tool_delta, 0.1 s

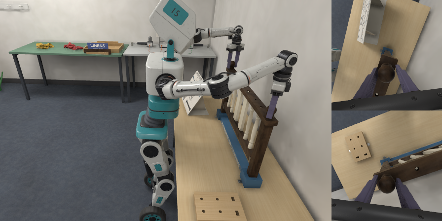R 507 497 887, 0 100 1, 48 -1 88, 55. L 517 498 1601, 0 100 0, 89 0 45, 55. Base. Camera 958, 1 49 87, 100 -3 0

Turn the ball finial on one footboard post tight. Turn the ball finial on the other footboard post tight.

R500500500500500489500 L500500500500500490500 B500500500
